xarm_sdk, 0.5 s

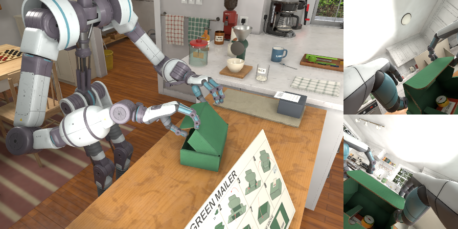R 668 -198 164, 71 22 -67, 63 21 75, 47, tips 22 28 153, 30 96 154, 6 94 154. L 681 12 168, 69 -29 -66, -61 25 -75, 50, tips 22 -24 153, 30 -95 155, 6 -93 155. Base. Camera 1016 -936 725, -42 74 -52, 87 48 -2
right.set_servo_cartesian([668.4, -197.8, 164.4, 131.7, 0.4, 107.7])
right.set_gripper_position(334)
right.move_thumb(21.7, 27.6, 152.6)
right.move_index(30.1, 95.5, 154.3)
right.move_middle(5.7, 94.0, 153.7)
left.set_servo_cartesian([681.1, 12.3, 168.4, -131.5, -0.3, -112.6])
left.set_gripper_position(355)
left.move_thumb(21.6, -23.8, 152.5)
left.move_index(29.7, -95.1, 154.6)
left.move_middle(5.7, -92.6, 154.5)
base.move(0.0, 0.0, 0.0)

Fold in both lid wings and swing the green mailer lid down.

right.set_servo_cartesian([654.7, -197.8, 151.3, 128.4, 0.5, 107.3])
right.set_gripper_position(232)
right.move_thumb(21.8, 34.4, 151.8)
right.move_index(29.8, 86.6, 153.4)
right.move_middle(5.7, 85.4, 153.1)
left.set_servo_cartesian([666.7, 14.1, 155.3, -128.3, -0.2, -112.7])
left.set_gripper_position(302)
left.move_thumb(21.6, -27.2, 153.6)
left.move_index(29.7, -91.0, 154.8)
left.move_middle(5.8, -89.4, 154.8)
base.move(0.1, -0.1, 0.0)
